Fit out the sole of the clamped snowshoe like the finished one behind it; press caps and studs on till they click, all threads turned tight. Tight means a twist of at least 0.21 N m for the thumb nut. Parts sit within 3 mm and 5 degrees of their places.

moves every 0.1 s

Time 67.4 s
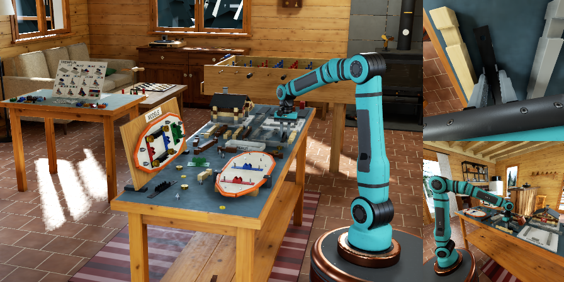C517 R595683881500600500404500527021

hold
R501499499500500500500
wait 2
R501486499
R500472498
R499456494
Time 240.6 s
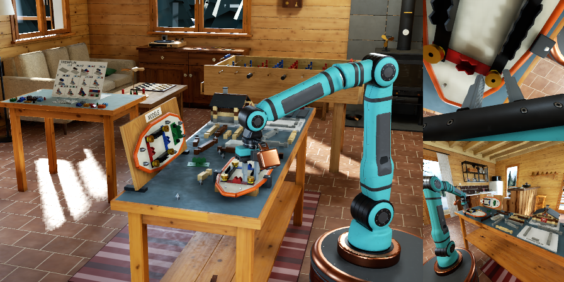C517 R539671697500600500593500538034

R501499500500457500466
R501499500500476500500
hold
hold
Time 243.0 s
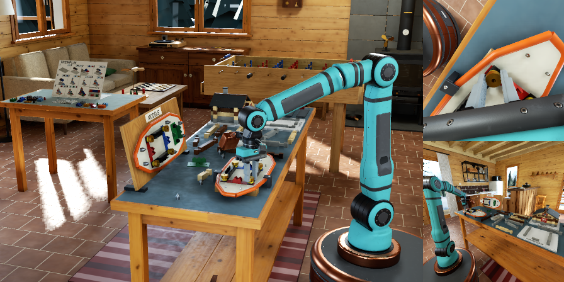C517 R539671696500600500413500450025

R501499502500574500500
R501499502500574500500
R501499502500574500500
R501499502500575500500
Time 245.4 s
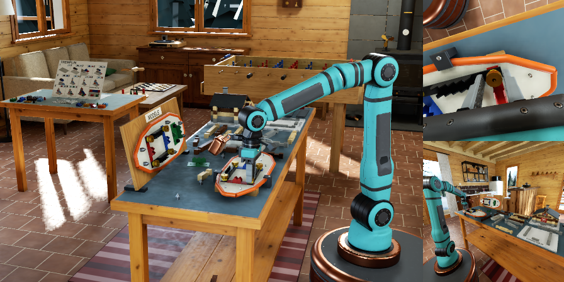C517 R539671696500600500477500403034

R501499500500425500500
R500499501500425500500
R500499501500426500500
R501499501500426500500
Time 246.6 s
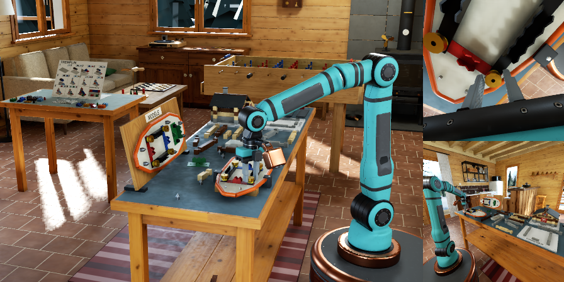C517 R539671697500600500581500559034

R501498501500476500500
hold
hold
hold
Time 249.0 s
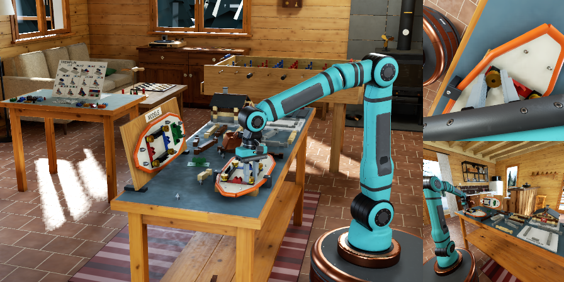C517 R539671696500600500409500458025

R501498502500542500500
R501498502500536500500
R501498502500532500500
R501498502500529500500
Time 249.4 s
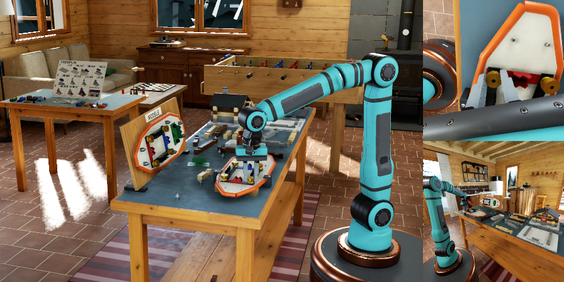C517 R539671696500600500400500496025

R501499502500527500500
R501499502500521500500
R501499502500516500500
R501499501500494500500
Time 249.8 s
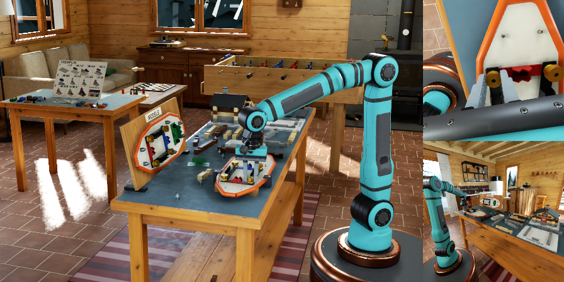C517 R539671696500600500402500518025

hold
hold
hold
hold
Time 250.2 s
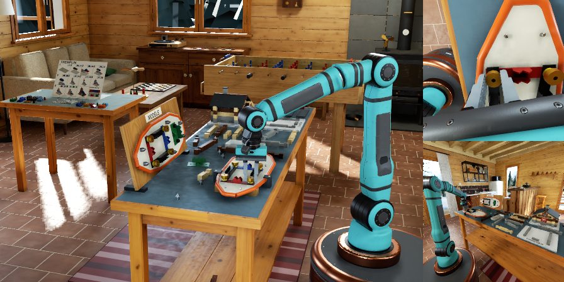C517 R539671696500600500400500510025

R501499500500498500511
hold
hold
hold
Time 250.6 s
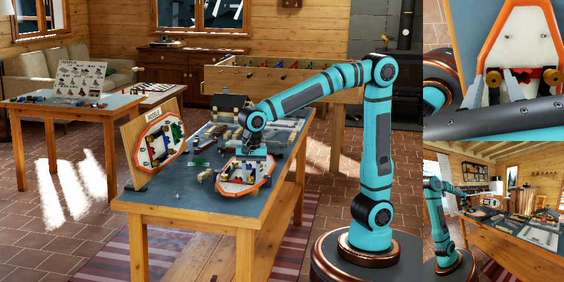C517 R539671696500600500400500508036

R500492501
R500482501
R496474508
R490472520
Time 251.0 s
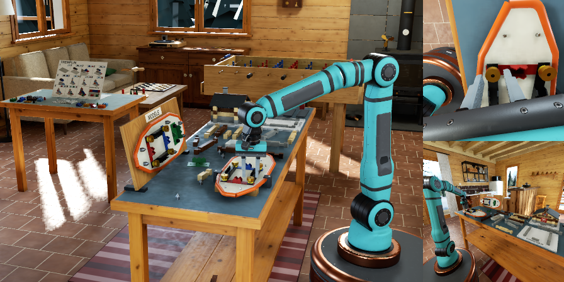C517 R538666697500600500400500508036

R479477537
R469484555
R461491567500499500500
R457496574
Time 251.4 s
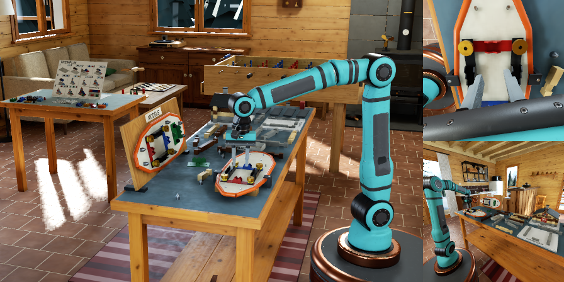C517 R528661714500600499400500508036

R456498576501499500532
R455499577
R455500577
R454499578
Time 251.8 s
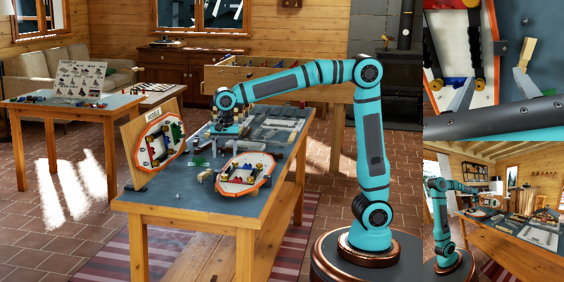C517 R514661738501600499400501507068

R455499577501499501500
R455499577
R456501575
R458503573
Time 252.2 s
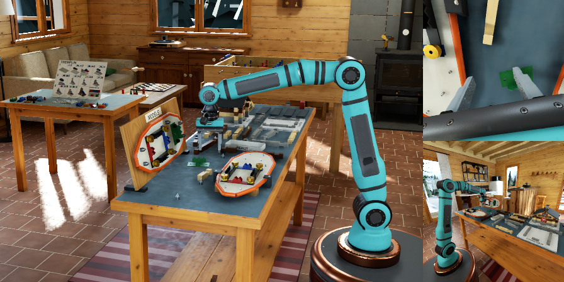C517 R499661762500600499400500506068

R462509565
R469516554
R477522539
R486525524
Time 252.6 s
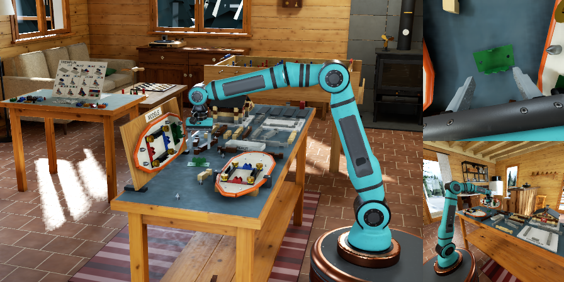C517 R489667779500600500400500506068

R493521512
R498513504
hold
hold
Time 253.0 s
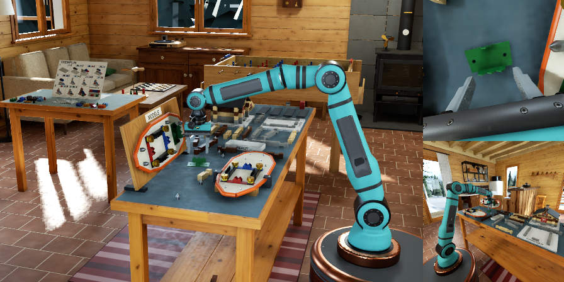C517 R488671781500600500400500506068

R501499499500499500500
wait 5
R501498499
R501498498
hold
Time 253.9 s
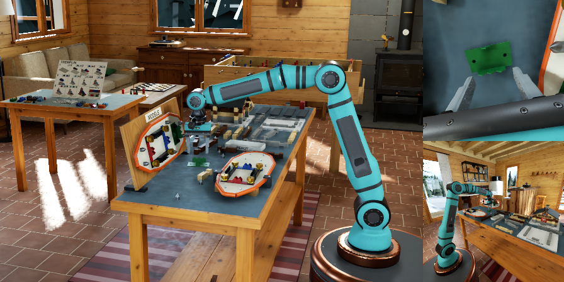C517 R487671781500600500400500505068

hold
hold
hold
R504505501500501500500
R506512502500502500500
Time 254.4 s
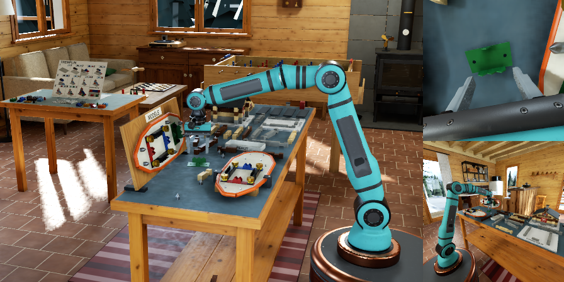C517 R488672780500600500400500505068

R506520502
R504523501
R502522500
R501518500
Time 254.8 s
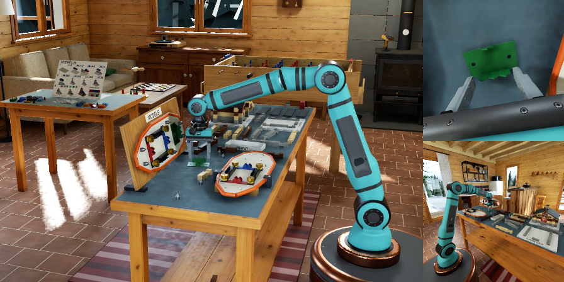C517 R489679781500600500400500507068

R501511500
hold
R501501499
hold
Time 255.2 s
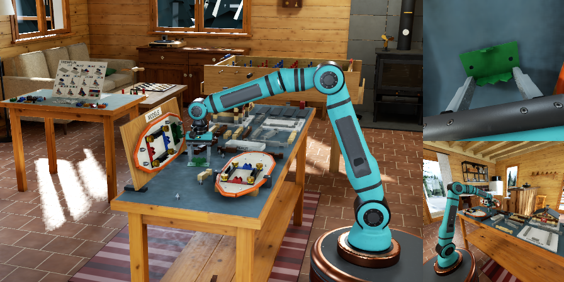C517 R489682781500600500400500507068

R501499499500500501460
R501499499500500501460
R501498499500500501460
R501499499500500500490
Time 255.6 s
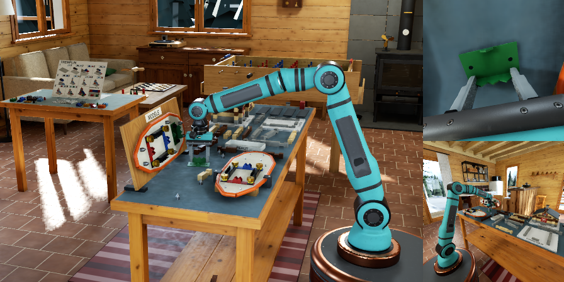C517 R489682781500600500400500507059

R500499499500500500490
R500499499500500500490
hold
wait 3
R501486500
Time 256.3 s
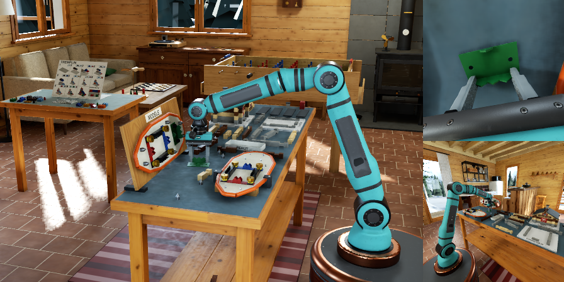C517 R489682781500600500400500507059

R502473500
R507458499
R513452497500501500500
R523455495500503500500
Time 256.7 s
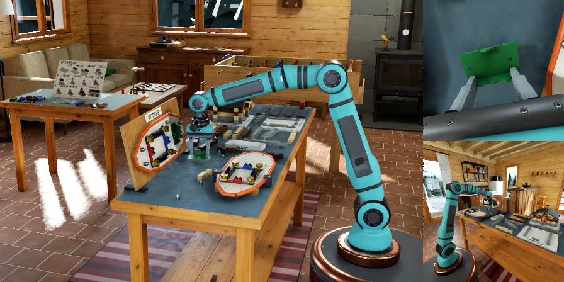C517 R490674781500600500400500507059

R534462493500504500500
R548473491500505500500
R559482490500506500500
R571490488500507500500
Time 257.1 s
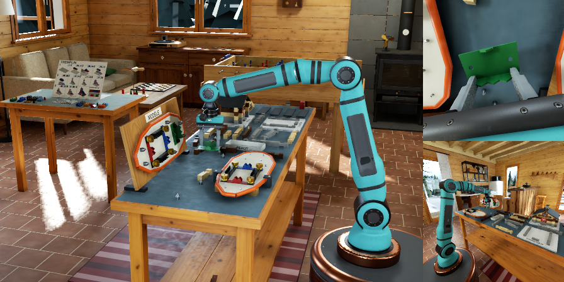C517 R503662779499600500401499512059

R578495486500509500500
R583498485501509499500
R582499485501509499500
R576502487500507499500
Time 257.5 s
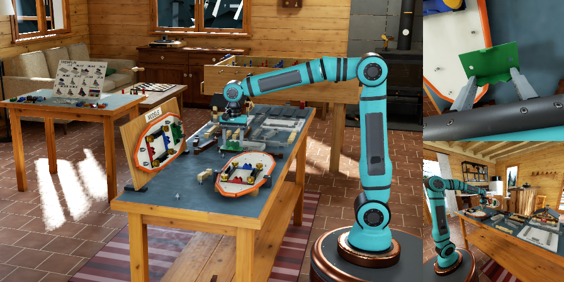C517 R525661775499600500402499521059

R566504488500506499500
R550507491500505499500
R534509494
R519507497500502500500
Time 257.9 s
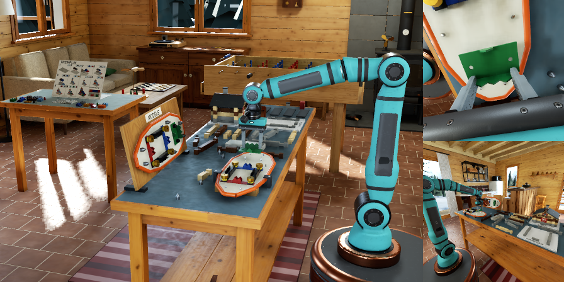C517 R546663772500600500404500528059

hold
R504500499
hold
hold
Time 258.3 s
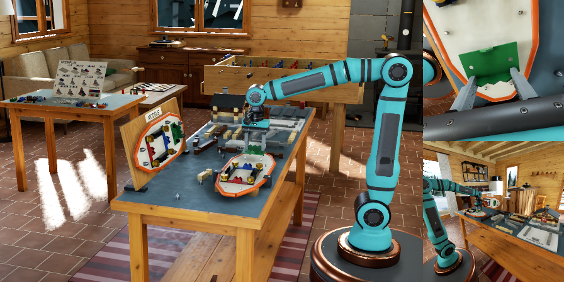C517 R548665771500600500404500529059

hold
R501503500
R501508499500499500500
R500512499
R500513499
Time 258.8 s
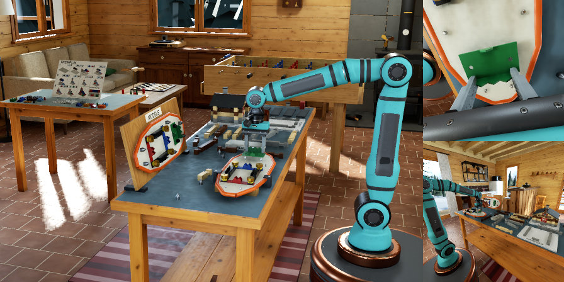C517 R549667771500600500404500528059

R500511500
R501509500
R501509500
R501510500
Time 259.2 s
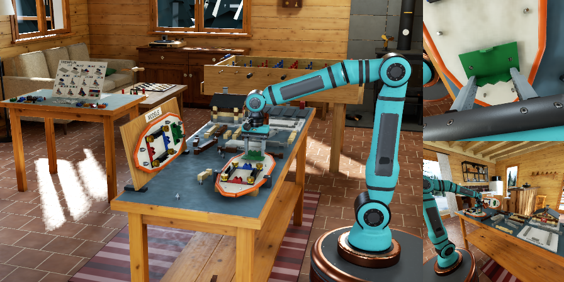C517 R548671771500600500404500528059

R501508500
R501505500
hold
hold
R501499499
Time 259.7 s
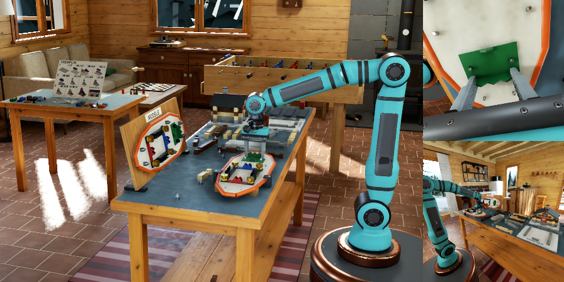C517 R548673771500600500404500528059

hold
R501499499500500500510
R501499500500500500509
hold
R501499500
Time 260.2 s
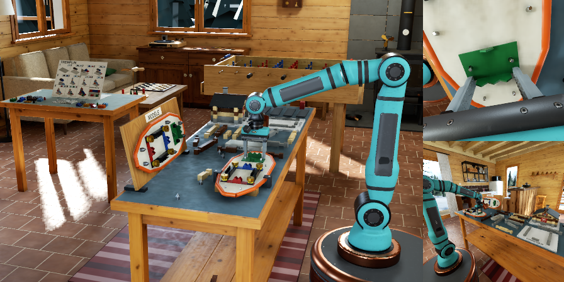C517 R548673771500600500404500528068

R501492500
R501481500
R497471506
R490468517
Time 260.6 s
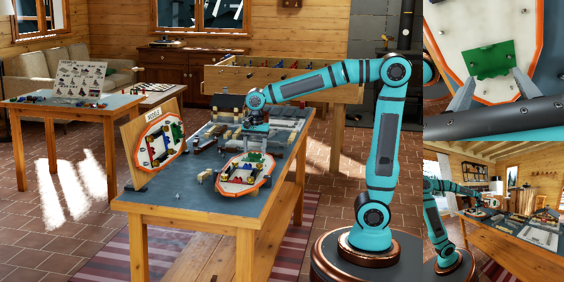C517 R548667772500600500404500528068

R481473534500499500500
R470481551
R463489565
R458494573500499500500
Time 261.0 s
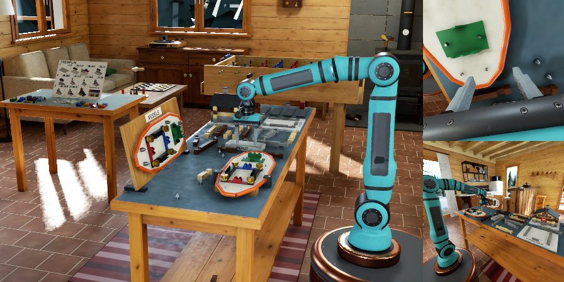C517 R540662785500600500404500527068

R456497576500498500460
R456499577501498500460
R456500578501498500460
R456499578501499501479
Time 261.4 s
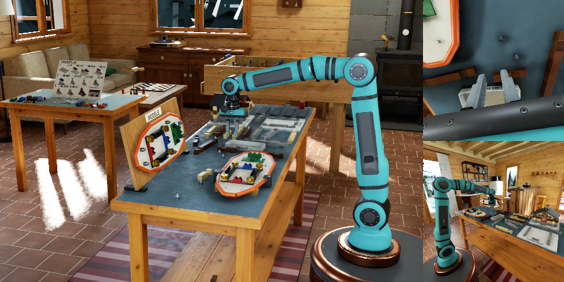C517 R524661813501600499403501525024

R456499577501499501500
R456499577501499501500
R455499576501498500500
R455499577
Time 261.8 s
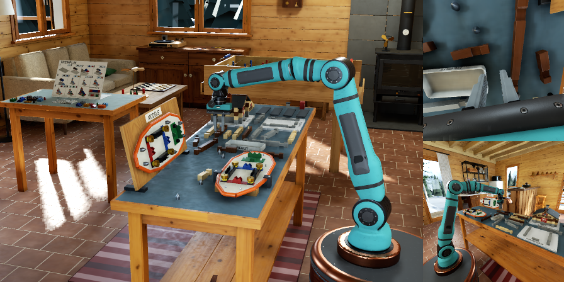C517 R509661837500600500403500523024

R455499577501498500500
R456499576
R457500575500498501500
R459503572
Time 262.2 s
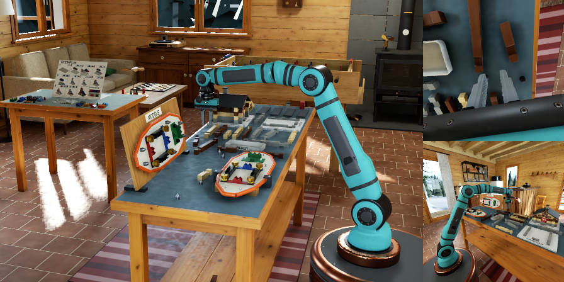C517 R496661859500600500402501521024

R463509564
R470518552
R479524537501499500500
R487526522
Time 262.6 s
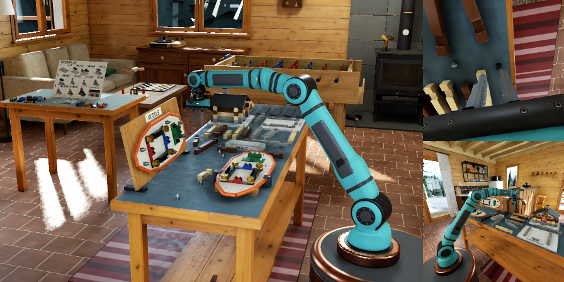C517 R485667878500600499402500520024

R494521510
R498512503
R500505501
hold
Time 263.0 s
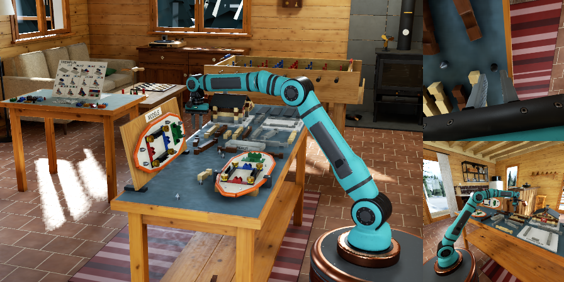C517 R483672880500600500402500520024

hold
hold
R501505499
R500512499
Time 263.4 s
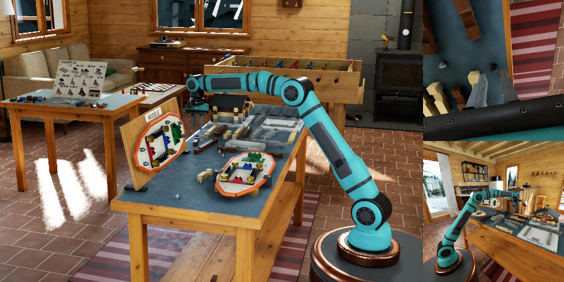C517 R483673880500600500402500520024

R500520499
R500523499
R500520500
R501516499
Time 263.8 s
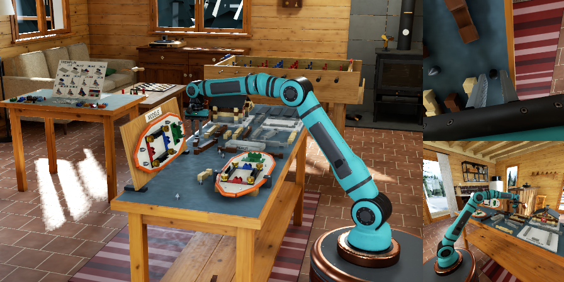C517 R483680880500600500402500520024

R501510500
hold
R501501499
hold
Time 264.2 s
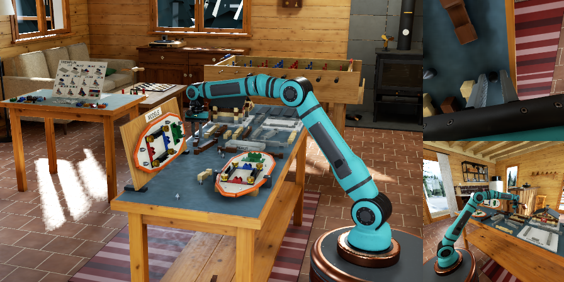C517 R483683880500600500402500520024

R501499499500500501476
hold
hold
hold
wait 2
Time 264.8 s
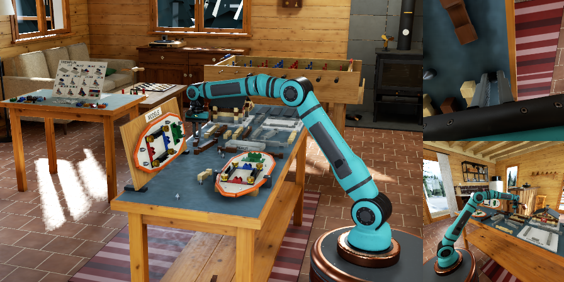C517 R483683880500600500402500520015

R501484499
R501470498
R504454493
R508448486
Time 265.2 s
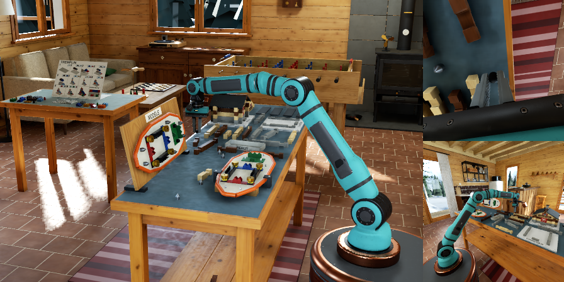C517 R483676880499600500402499520015

R513452475500499500500
R518461464
R525473449500498499500
R531485437
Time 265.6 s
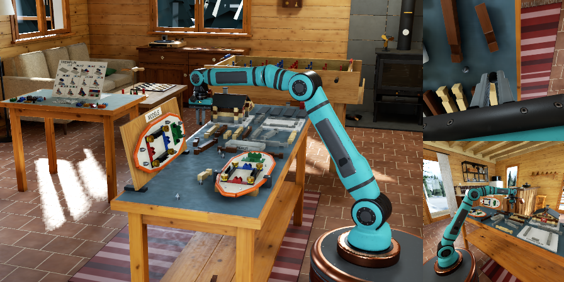C517 R488663870500600500402500519015

R536492427500498500500
R539496422500498500500
R540497419500497500500
R540498419
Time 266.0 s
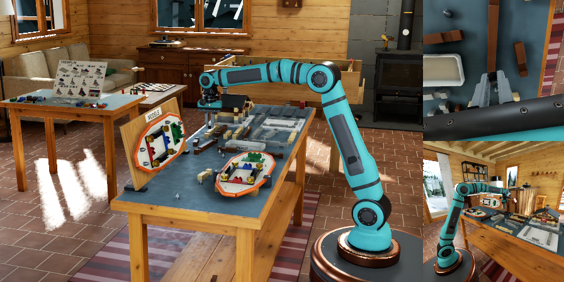C517 R501661843500600501401500516015

R541499418499498500500
R541499418499498500500
R541499418499498500500
R541498418500497500500
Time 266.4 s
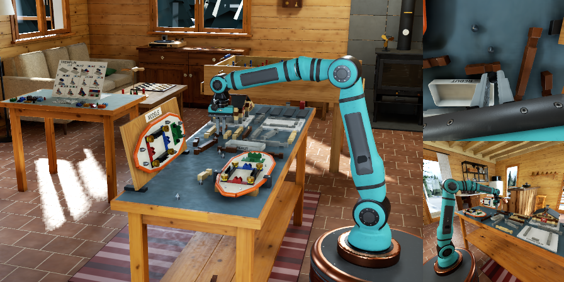C517 R513661821500600500401500514015

R540498418
R540498418500497500500
R540499419
R540499420499498500500
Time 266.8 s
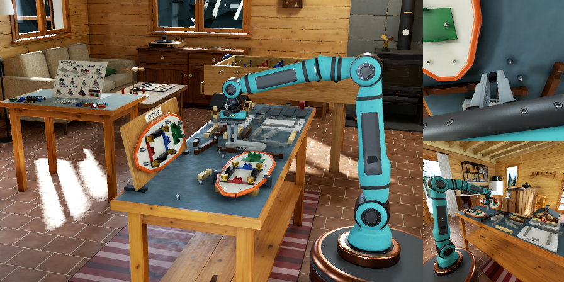C517 R527661791499600501401499511015

R537500427499498500500
R532501436
R524504450
R517506464499499499500
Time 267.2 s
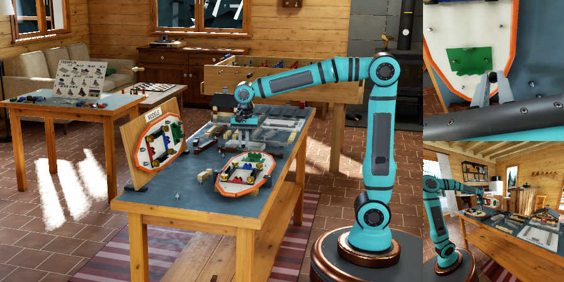C517 R537662772499600501400499510015

R510506479
hold
hold
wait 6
R500505501
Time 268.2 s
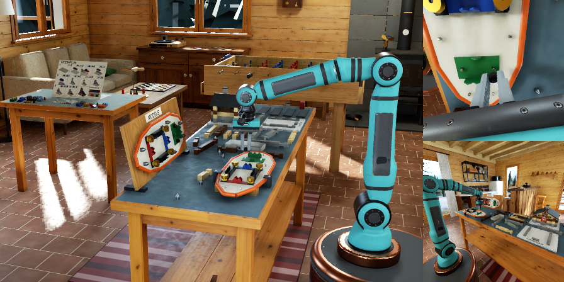C517 R539664768500600500400500509015

R500512501
R500517501
R501518500
R501513500
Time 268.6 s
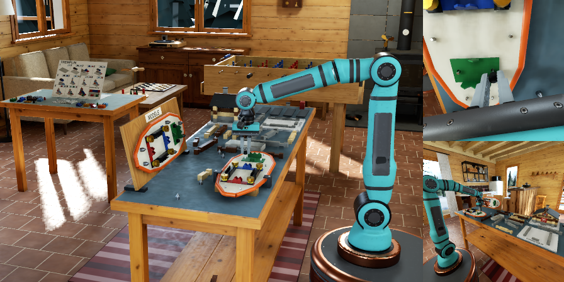C517 R538668768500600500400500509015

R501510499
R501508499
R501508499
R501508500
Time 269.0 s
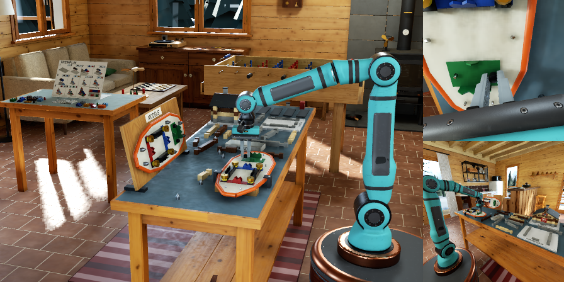C517 R538672768500600500400500509015

R501507500
R501507500
R501509500
hold
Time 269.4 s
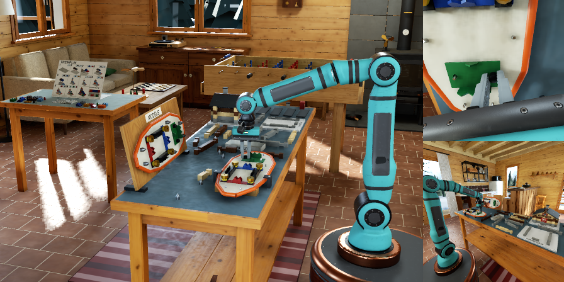C517 R538673768500600500400500509015

hold
hold
R501504500
R501500500500500500510
R501500500500500500509
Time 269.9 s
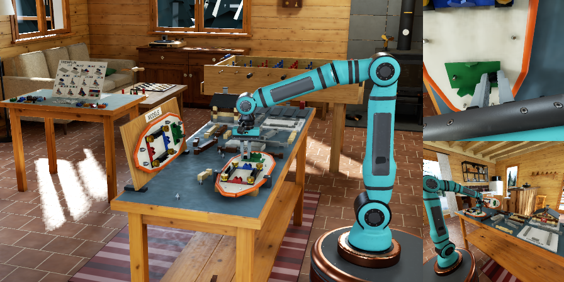C517 R538673768500600500400500509024

R501498500
hold
R501495500
R501486500
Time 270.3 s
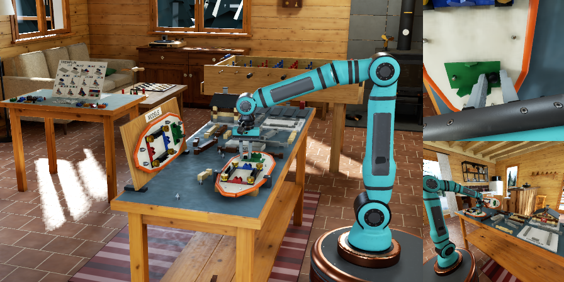C517 R538673768500600500400500509024

R499476502
R493469509500497500500
R485469520500494500500
R472477537500489500500
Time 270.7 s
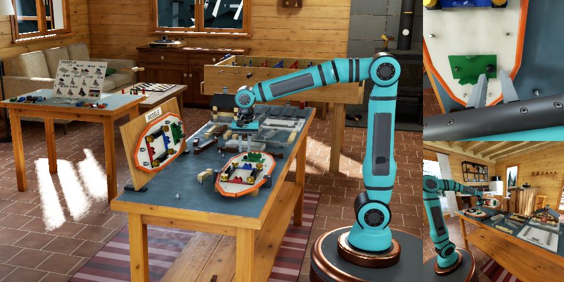C517 R537666770500600500400500508024

R463485551500484500500
R457495559500482500500
R457503559500481500500
R463513551501483501500
